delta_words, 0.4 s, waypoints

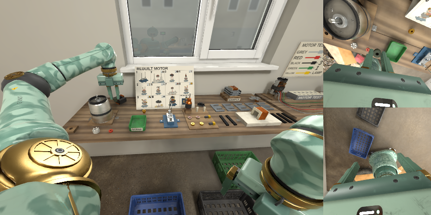R 199 332 94, 1 100 1, 64 0 -76, 110. L -250 282 558, -2 100 -1, 99 2 17, 23. Base. Head 50 32. Camera 454, 0 53 85, 100 0 0

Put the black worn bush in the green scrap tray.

R tipaway 0 L right 117 down 89 near 38 tipaway 0 close 23 B500500500
